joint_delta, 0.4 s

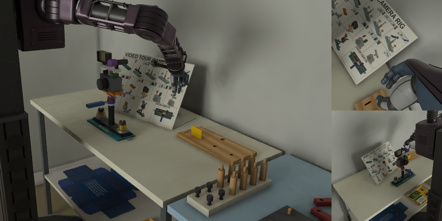R joints 85 64 -115 101 73 -23 13, 495 -241 202, 1 3 -100, 84 55 2, 21, tips 13 24 104, 20 58 105, 5 58 105, -8 34 55, -18 33 50. Torso joints 764. Base. Camera -424 -1320 636, 59 73 -34, 79 -62 3

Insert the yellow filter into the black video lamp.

R381442566340343516732495t500502500i500499500m500499501r500500500l500500500 B500500500
